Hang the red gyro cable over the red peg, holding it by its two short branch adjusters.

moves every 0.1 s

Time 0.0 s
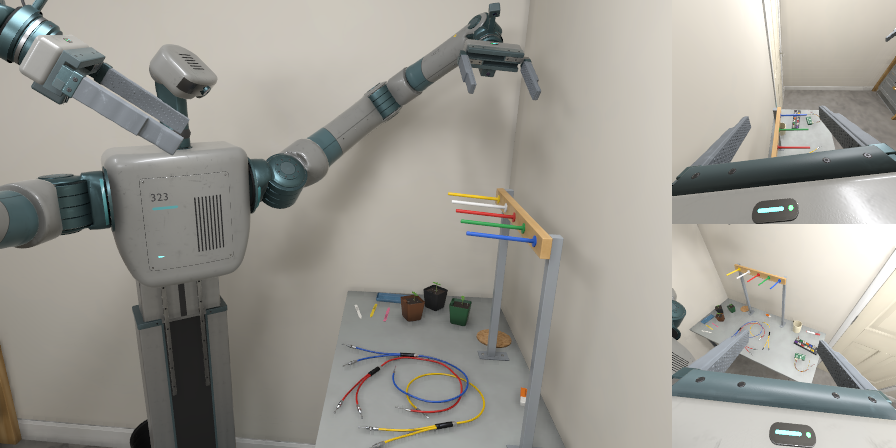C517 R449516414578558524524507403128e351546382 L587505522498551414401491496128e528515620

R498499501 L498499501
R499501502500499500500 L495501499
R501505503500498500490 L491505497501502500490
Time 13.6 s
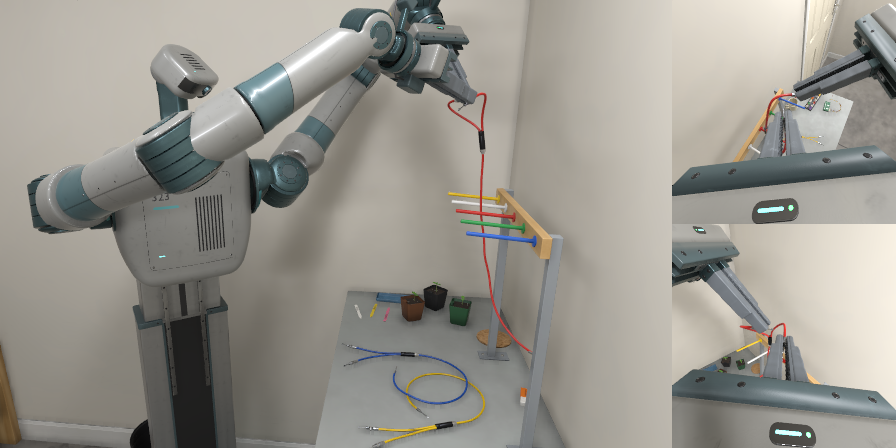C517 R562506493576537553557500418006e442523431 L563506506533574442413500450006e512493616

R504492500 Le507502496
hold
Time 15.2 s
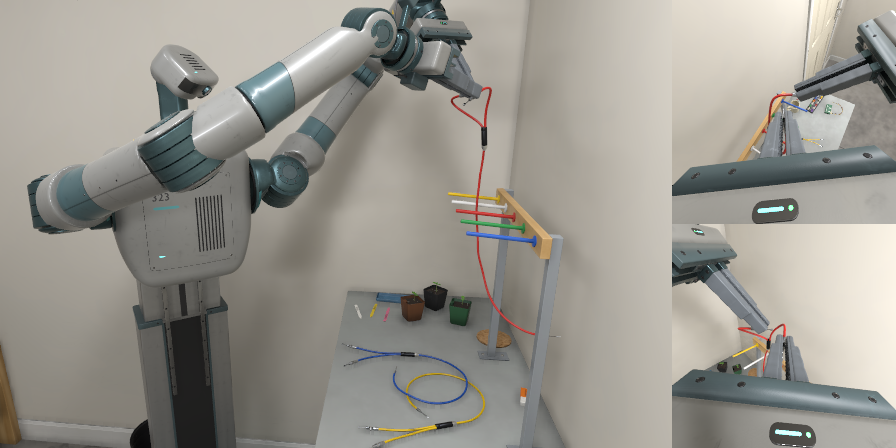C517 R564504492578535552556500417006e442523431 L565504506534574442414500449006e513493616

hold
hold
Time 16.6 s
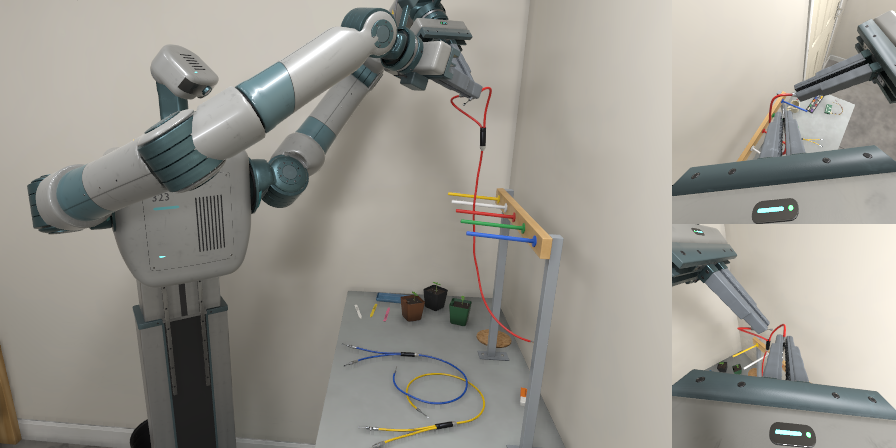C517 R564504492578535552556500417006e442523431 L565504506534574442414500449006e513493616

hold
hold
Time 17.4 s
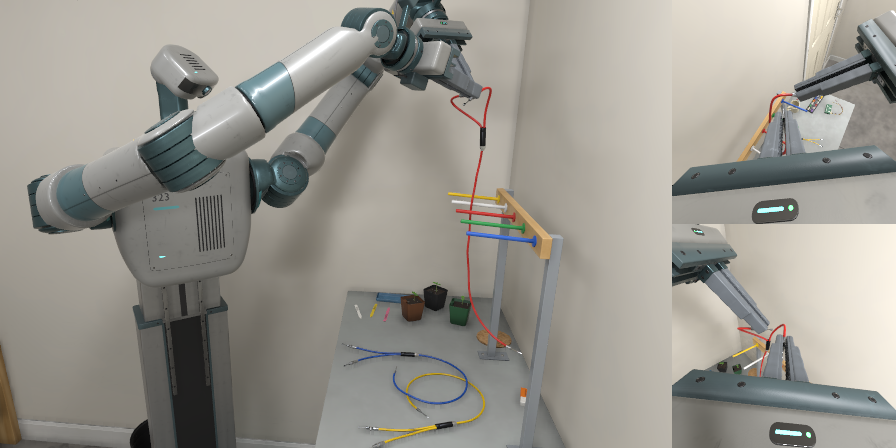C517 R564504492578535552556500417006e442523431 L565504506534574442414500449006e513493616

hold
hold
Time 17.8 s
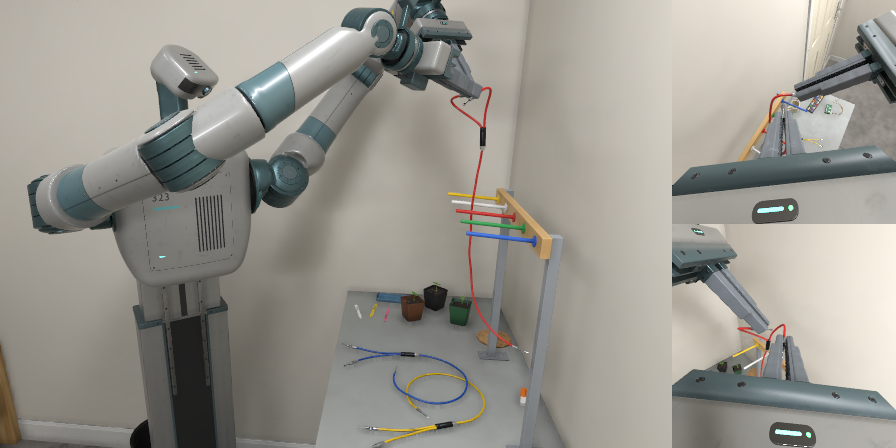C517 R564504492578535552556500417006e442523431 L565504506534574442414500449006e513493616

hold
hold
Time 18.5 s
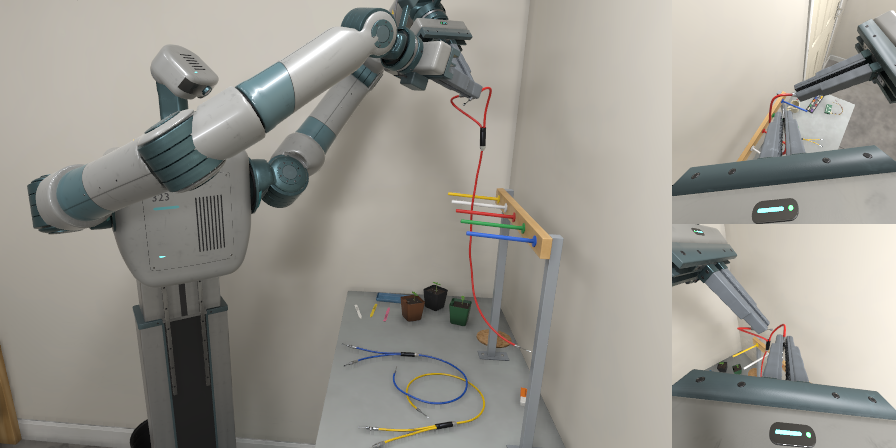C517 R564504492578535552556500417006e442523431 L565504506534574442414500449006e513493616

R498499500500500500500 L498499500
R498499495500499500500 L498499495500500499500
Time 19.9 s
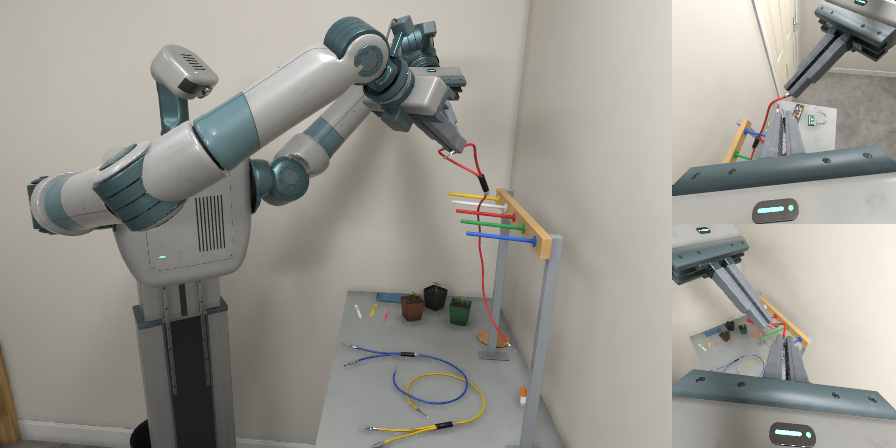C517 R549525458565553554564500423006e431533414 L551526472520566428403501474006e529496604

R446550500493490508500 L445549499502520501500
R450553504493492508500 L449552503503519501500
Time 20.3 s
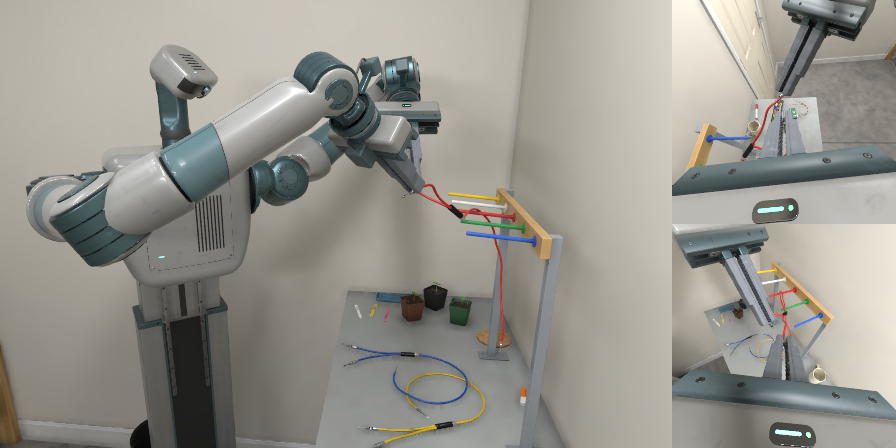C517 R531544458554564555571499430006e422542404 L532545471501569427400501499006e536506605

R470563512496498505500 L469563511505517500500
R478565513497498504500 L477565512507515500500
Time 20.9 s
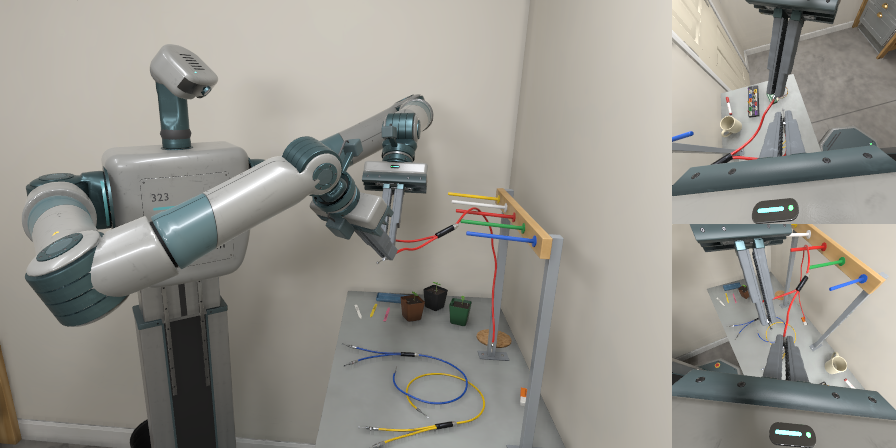C517 R523574463549569553574500433006e417560398 L523575476486576436403500523006e548524602

R510567516 L510568513508503498500e512518493
R517564516500501500500 L516566514506498498500e506509497
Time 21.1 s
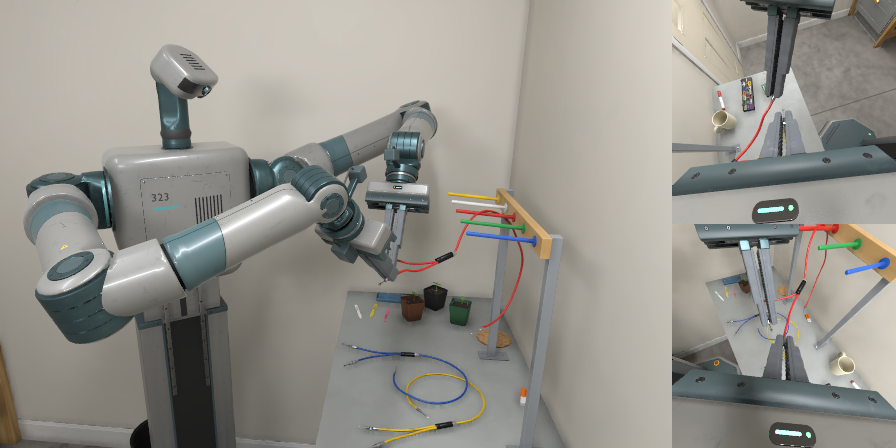C517 R525589466547570554575500434006e418567400 L525590478483579441404500527006e550527601

R521562516500504500500 L520564515504494498500
R525559517500505499500 L524561516502490499500
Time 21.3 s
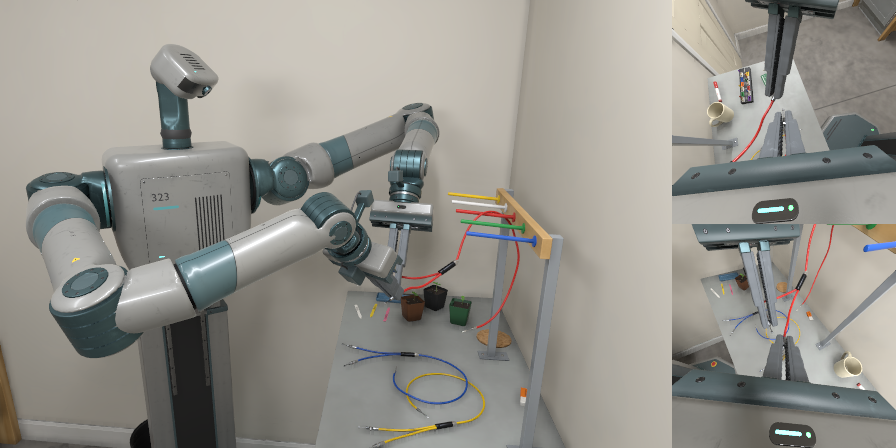C517 R529599469547570553574501433006e420573402 L528601480485581443403500525006e551528601

R528555517500506499500 L526557517501487499500
R531548517501506498500 L529549518499484500500
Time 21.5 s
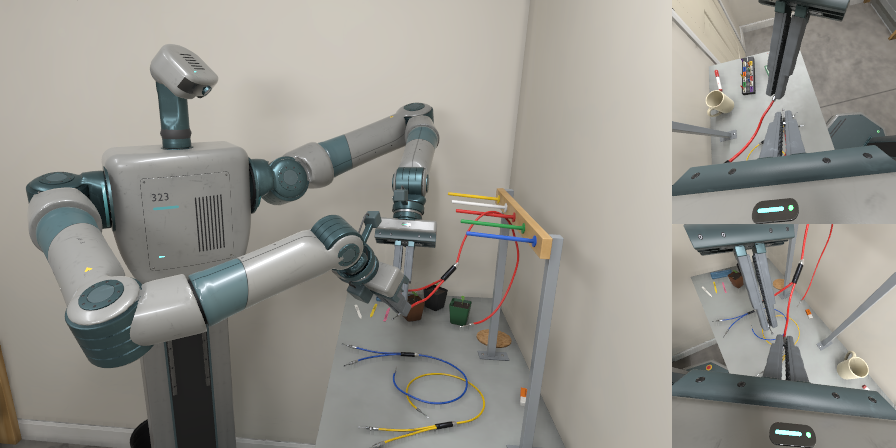C517 R532607471549570552573500432006e423579405 L531609482488581443402500520006e550528601

R533540517502506497500 L531541519497482500500
R534533517502506497500 L533532520495480499500
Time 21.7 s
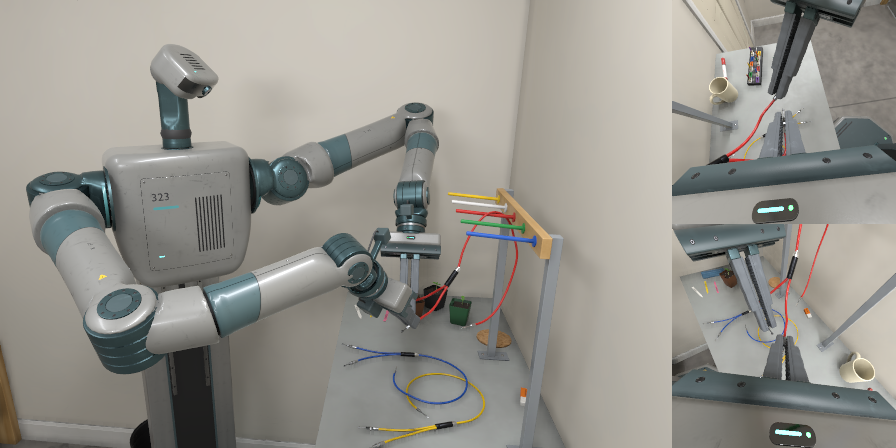C517 R537615474551569551571501429006e426584409 L537617485493581441401500511006e550528602

R535526517502506496500 L534524521494479499500
R536523517502506496500 L534520521493478499500
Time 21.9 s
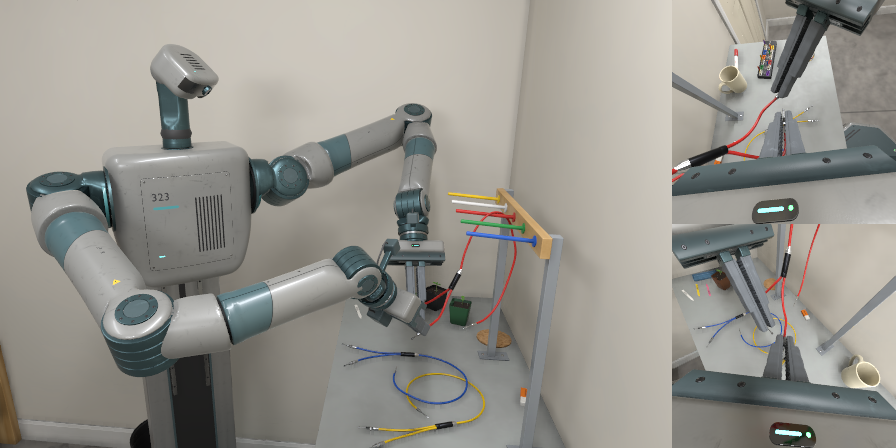C517 R545622478554567551568501427006e429587413 L544624489502578438400500496006e548530606

R535521517502505496500 L534518521493477499500
R533519515502505497500 L531517519494478499500
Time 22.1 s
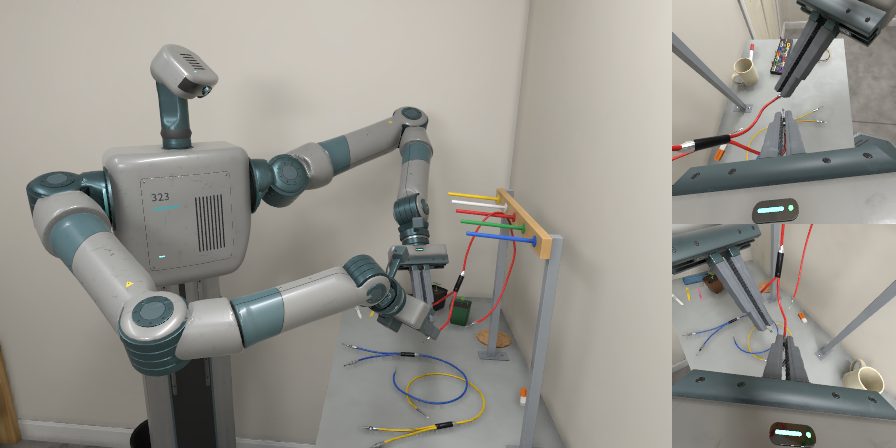C517 R551626481557565550566500425006e433590418 L550627493511576436401500484006e546533610

R529517514502504497500 L528515517495481498500
R522512510502503497500 L521511513496485498500
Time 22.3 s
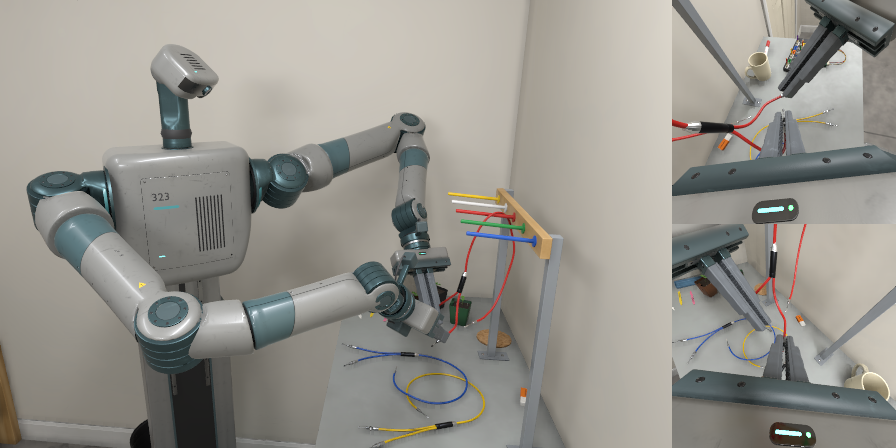C517 R556629483559564550565500424006e436592422 L555630496519574435404500472006e545537613

R515508507501502498500 L514507509497490498500
L507503505498494499500
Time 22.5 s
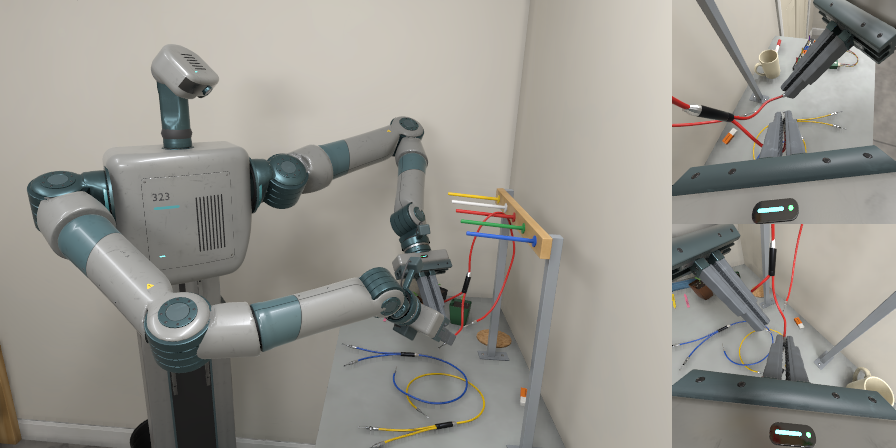C517 R559631485560563550564500423006e438594425 L558631498524572435406500466006e544540615

R502501502
R499500501500501500500
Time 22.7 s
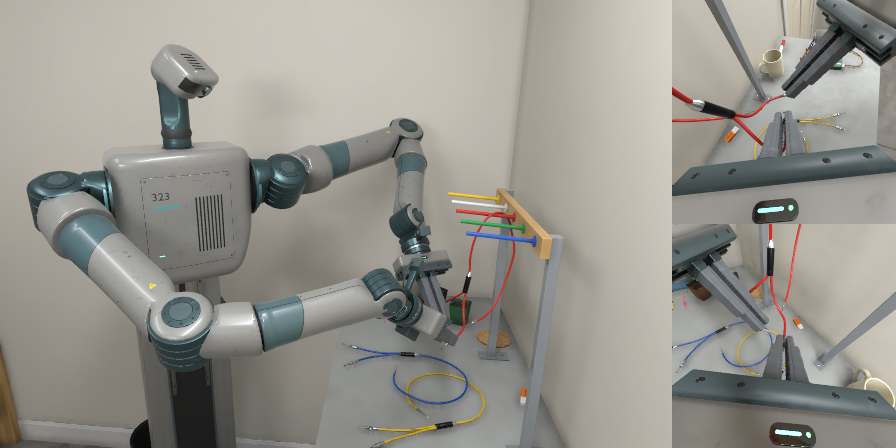C517 R560631485560562550563500423006e438594426 L559632498526572435407501464006e544541615

hold
hold
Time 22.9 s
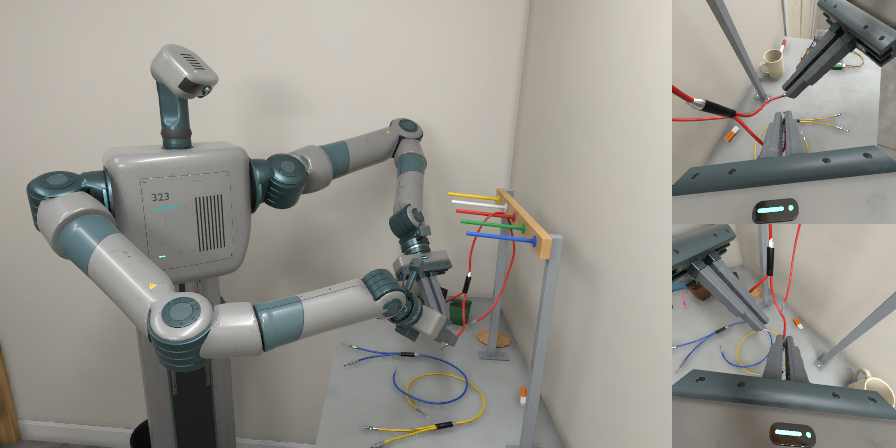C517 R560631485561562549563500422006e438594426 L559632498526572435407501463006e544541616

hold
R499498501500500500530 L498499500500500500530
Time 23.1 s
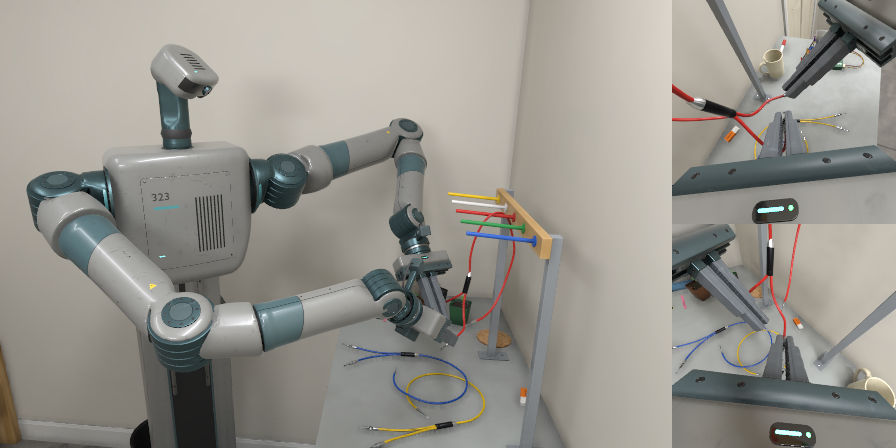C517 R560632485561562549563500422006e438594426 L559632498526572435407501463006e544541616

hold
hold
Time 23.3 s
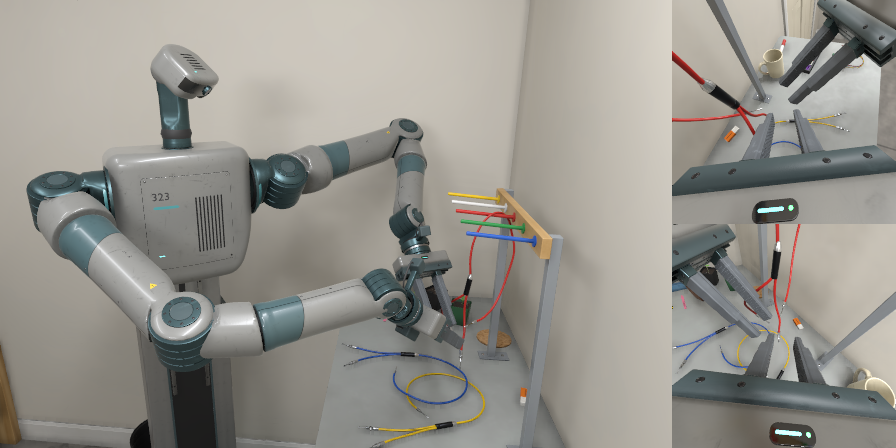C517 R560631485561562549563500422036e438594426 L559632498526572435407501463036e544541615

R498499500
R498499500
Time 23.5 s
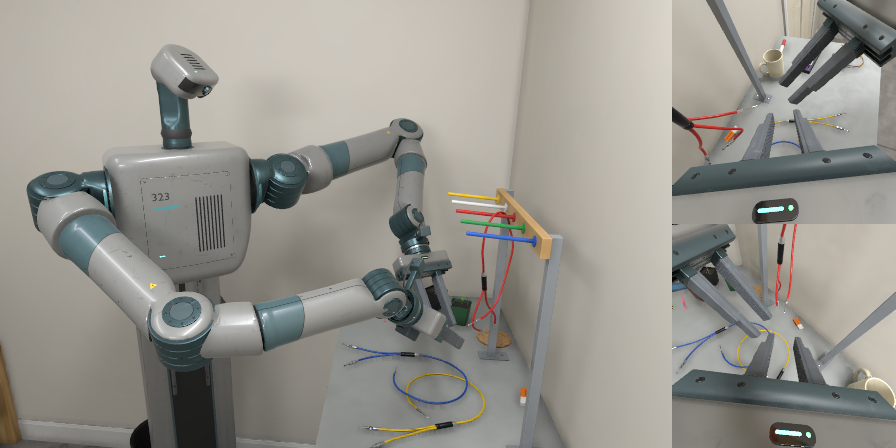C517 R560631485561562549563500422036e438594426 L559632498526572435407500463036e544541615

hold
R498498500 L498498501
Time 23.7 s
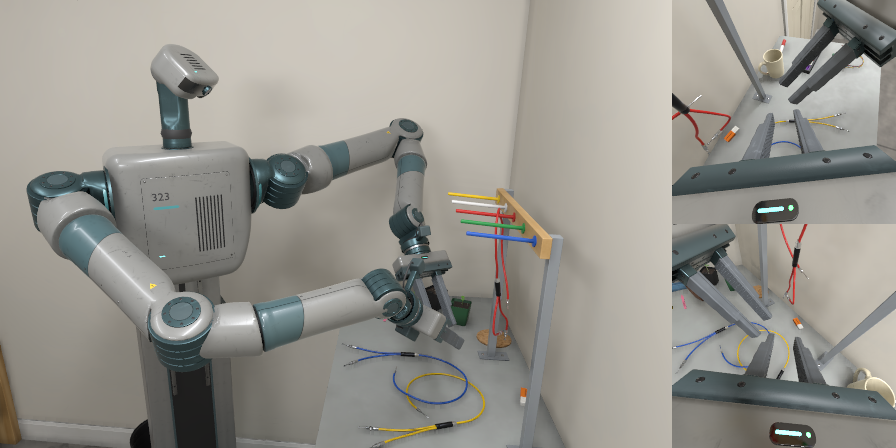C517 R560631485561562549563500422036e438594426 L559632498526572435407500463036e544541615

R496495499 L498495503500501500500
R492491496499500500500 L497491506501502501500
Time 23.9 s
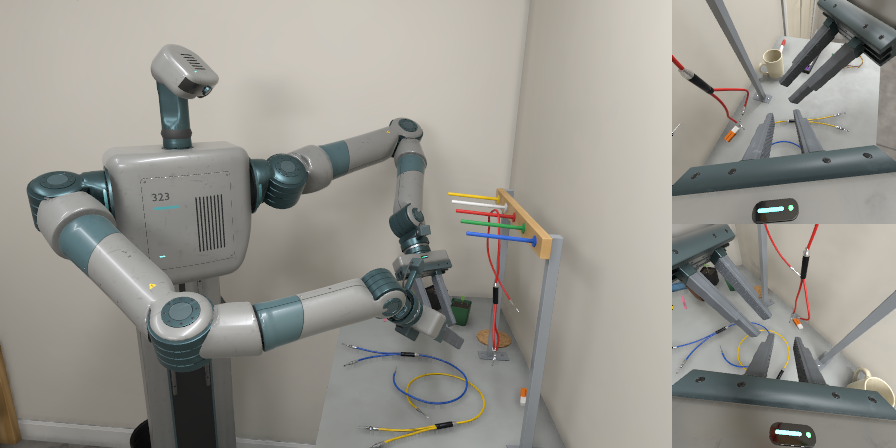C517 R560631485561562549563500422036e438594425 L559632498526572435407500464036e544540616

R487487494 L495487510502504501500
R479484491499500501500 L491486513503505501500
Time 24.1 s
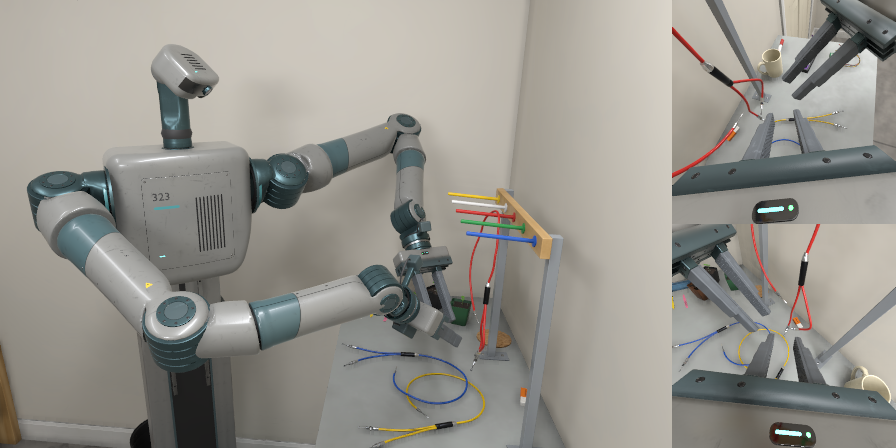C517 R558629484561563549563500422036e437593424 L558629500523573435406500466036e542537616

R469484489499500502500 L486488515504508502500
R458487488499500502500 L482494515505509502500
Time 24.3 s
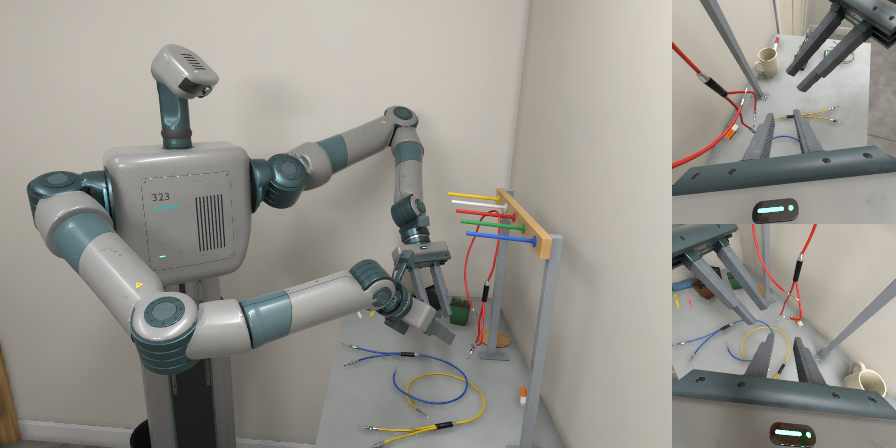C517 R553626482560564548563500422036e434591420 L556627503520575436405500470036e540532617

R448492489498500502500 L478503515506511503500
R443497490 L476510514506511503500
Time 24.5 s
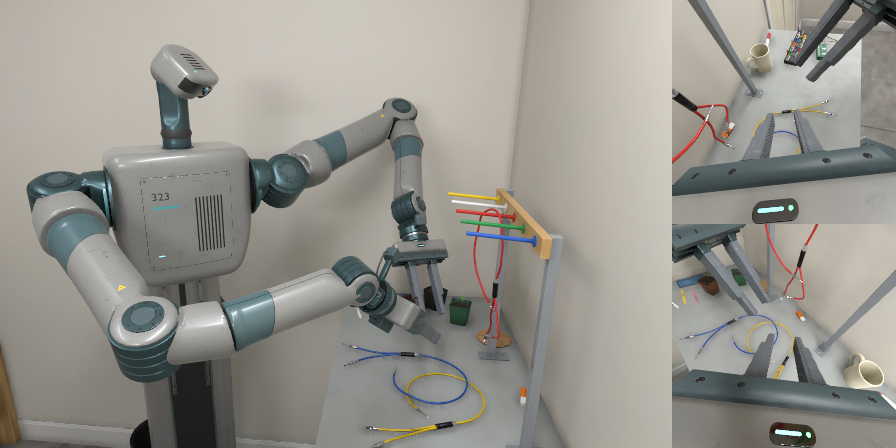C517 R547625480560565548562500422036e429590414 L554628505516576437403500474036e539526616

R444499491499499502500 L477513513505511502500
R452500493 L480512511504509502500
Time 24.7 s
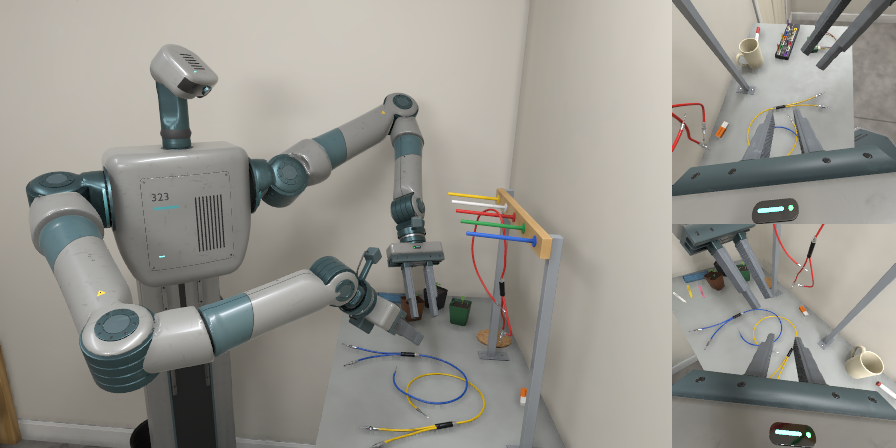C517 R536625477559566547562500422036e422591408 L549630507510579439402499482036e539523614

R464500496 L485509509504506501500
R476500498 L490506506503504501500e505491488
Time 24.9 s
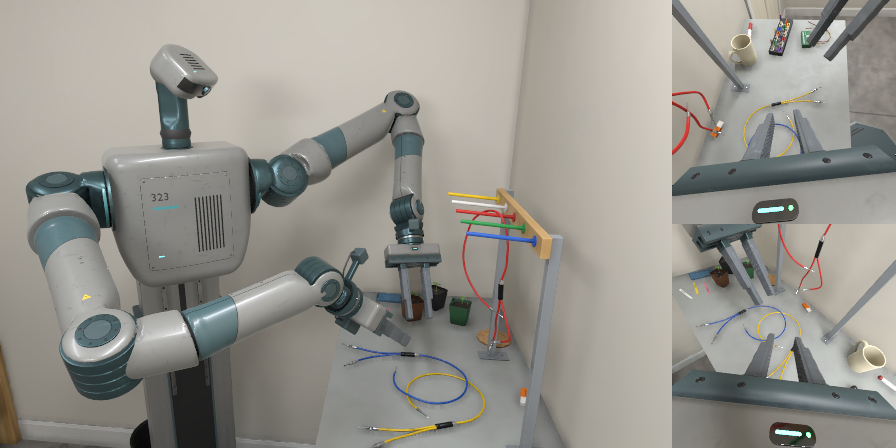C517 R530625477559566547563500422036e417591405 L547632508507580441401498485036e540521612

Le504494491
hold
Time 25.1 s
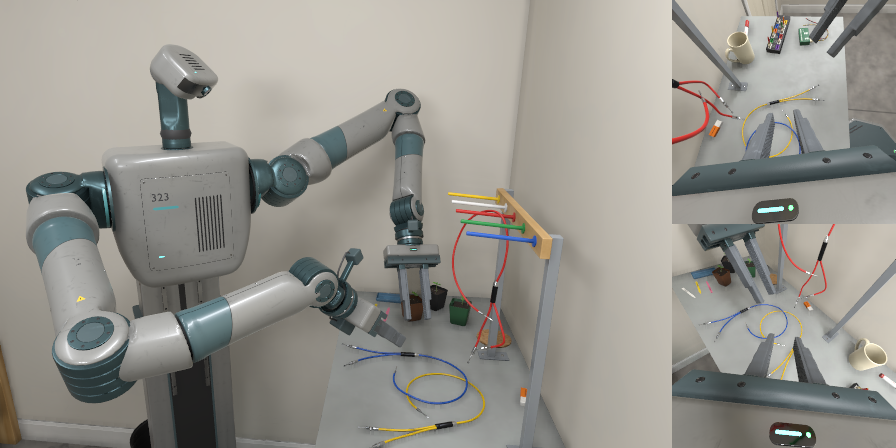C517 R528625476558566547563500422036e415591403 L546633509506581441401498486036e540520611

hold
R498499501 L498499501
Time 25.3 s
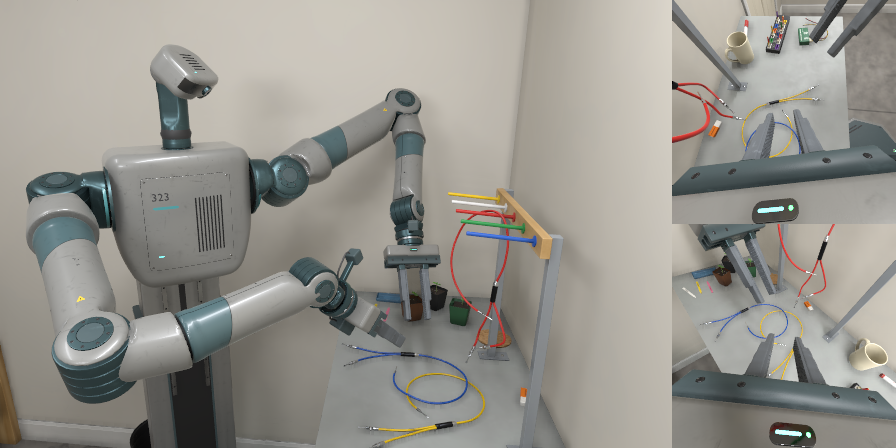C517 R528625476558566547563500422036e415591403 L546633509506581441401498487036e540520610

hold
hold
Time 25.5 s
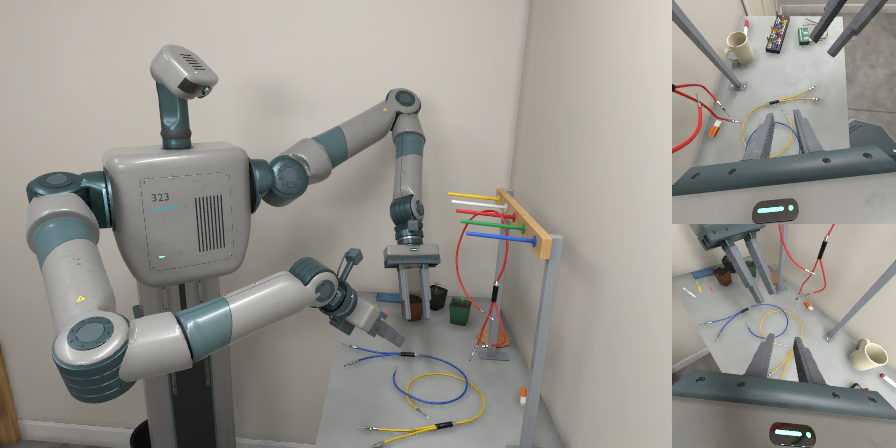C517 R528625476558566547563500422036e415591403 L546633509506581441401498487036e540520610

hold
hold
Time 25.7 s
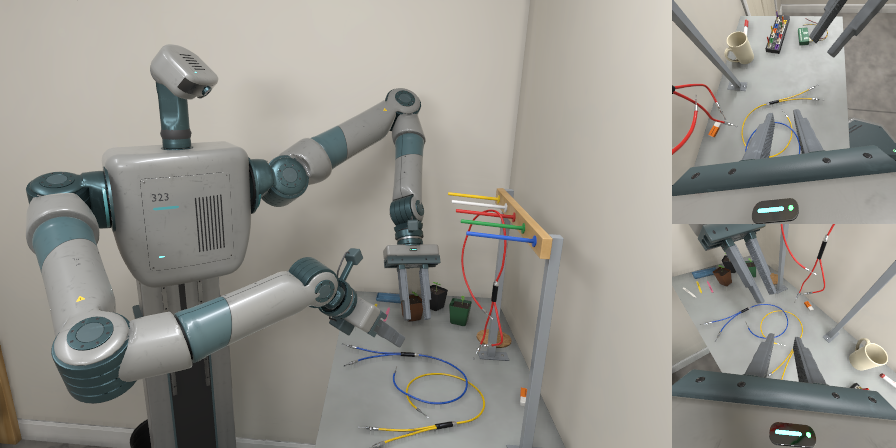C517 R528625476558566547563500422036e415591403 L546633509506581441401498487036e540520610

hold
hold
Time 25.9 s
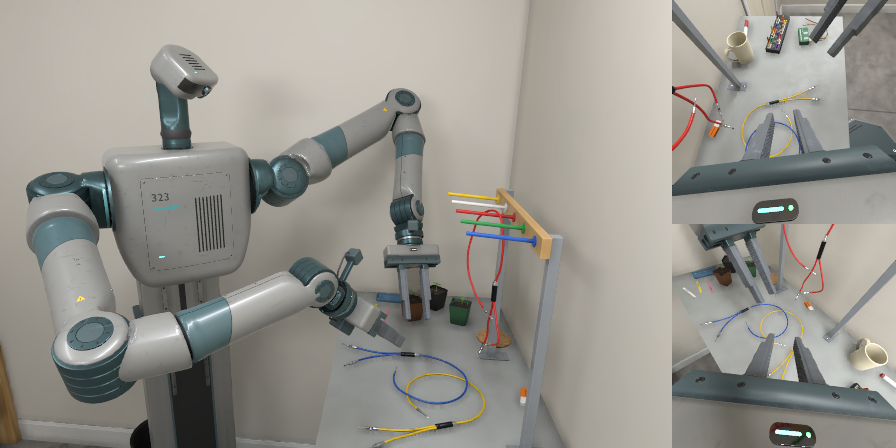C517 R528625476558566547563500422036e415591403 L546633509506581441401498487036e540520610

hold
hold
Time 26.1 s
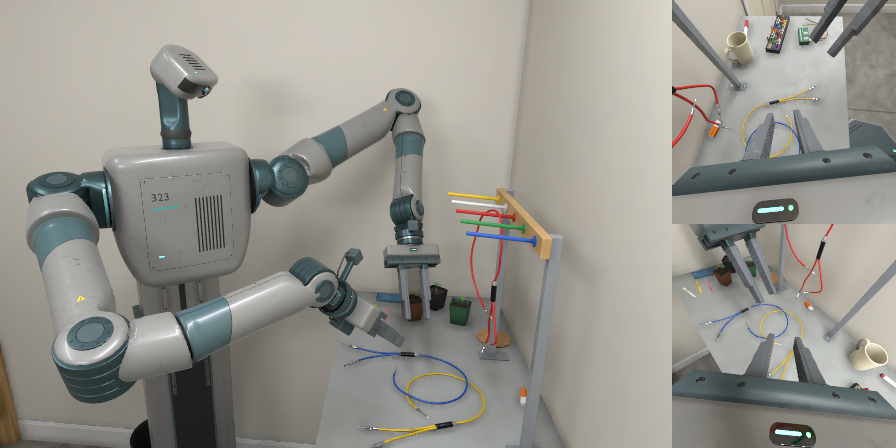C517 R528625476558566547563500422036e415591403 L546633509506581441401498487036e540520610

hold
hold
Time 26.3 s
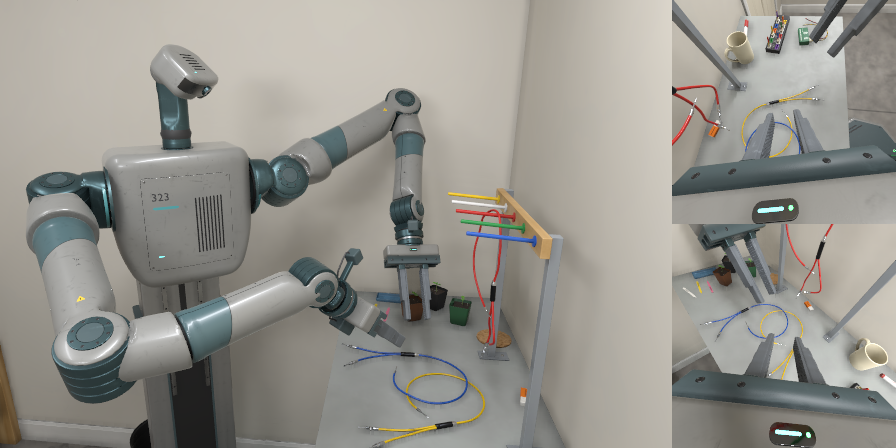C517 R528625476558566547563500422036e415591403 L546633509506581441401498487036e540520610

hold
hold
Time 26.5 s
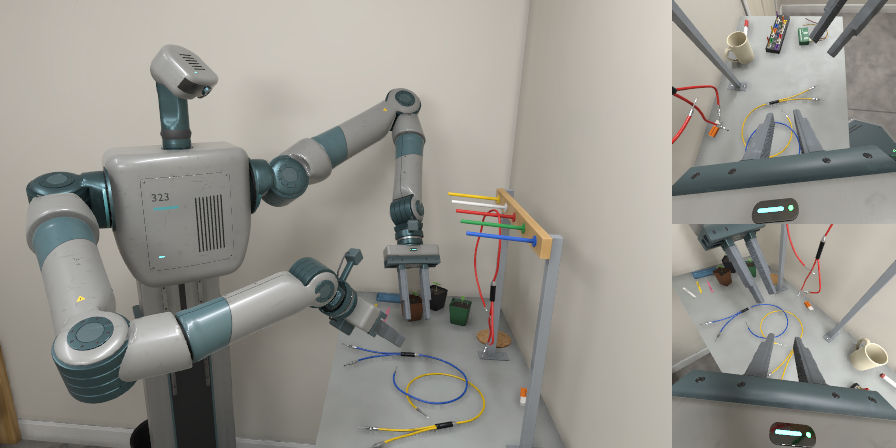C517 R528625476558566547563500422036e415591403 L546633509506581441401498487036e540520610

hold
hold
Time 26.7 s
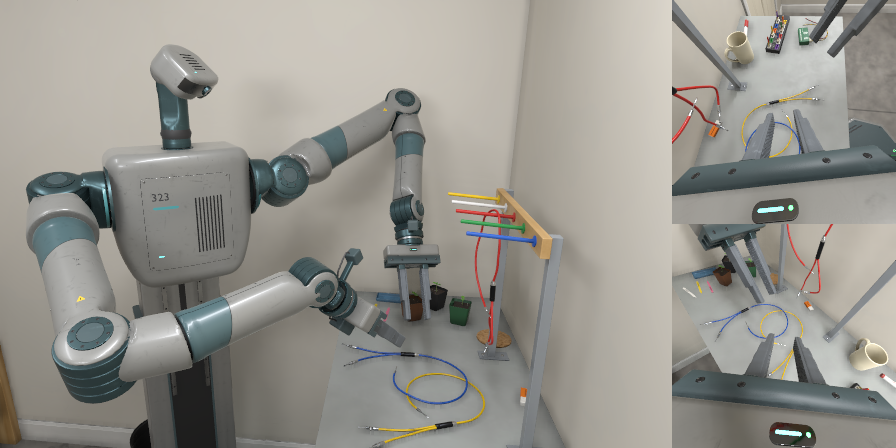C517 R528625476558566547563500422036e415591403 L546633509506581441401498487036e540520610

hold
hold
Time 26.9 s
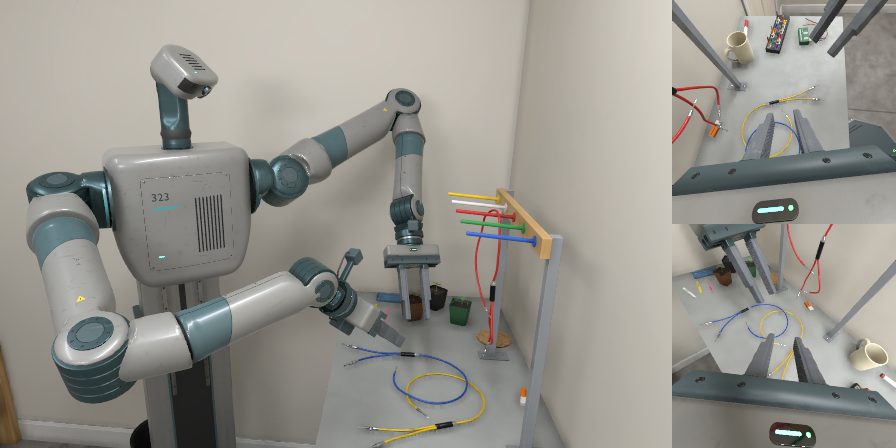C517 R528625476558566547563500422036e415591403 L546633509506581441401498487036e540520610

hold
hold
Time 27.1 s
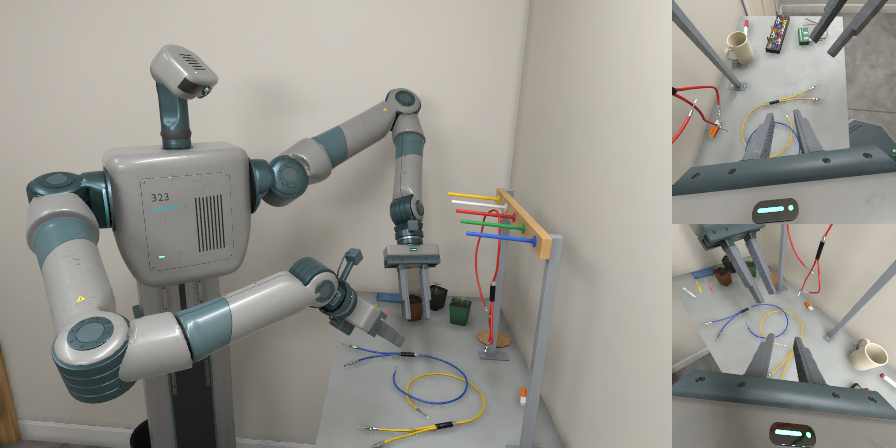C517 R528625476558566547563500422036e415591403 L546633509506581441401498487036e540520610

hold
hold
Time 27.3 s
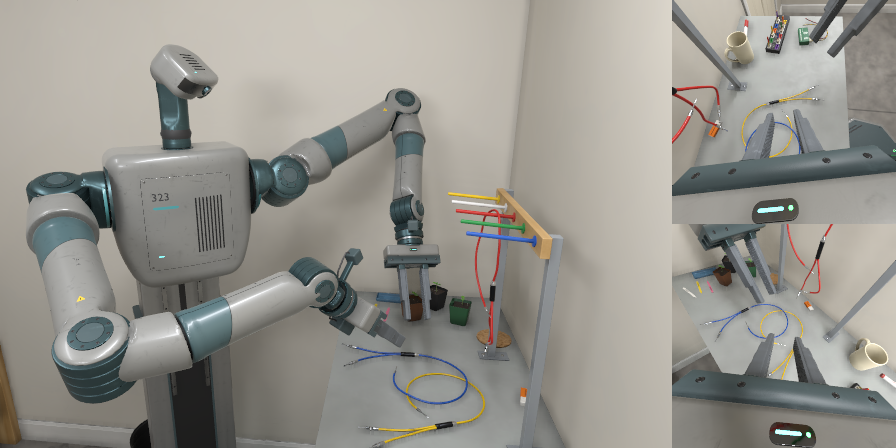C517 R528625476558566547563500422036e415591403 L546633509506581441401498487036e540520610

hold
hold
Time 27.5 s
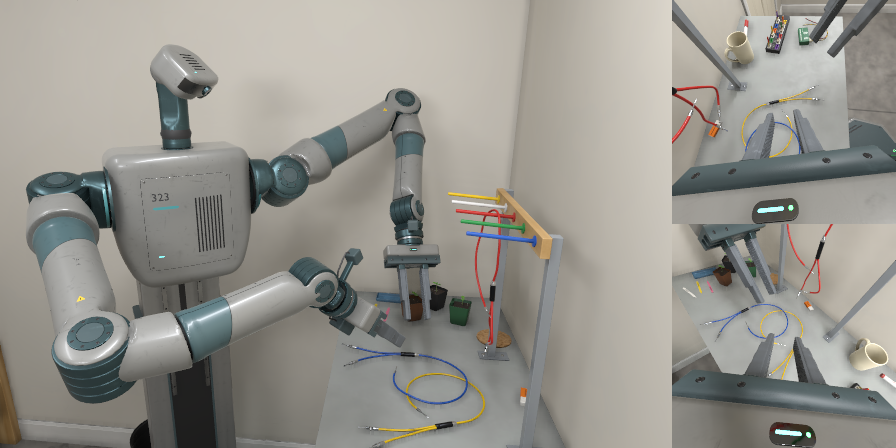C517 R528625476558566547563500422036e415591403 L546633509506581441401498487036e540520610

done
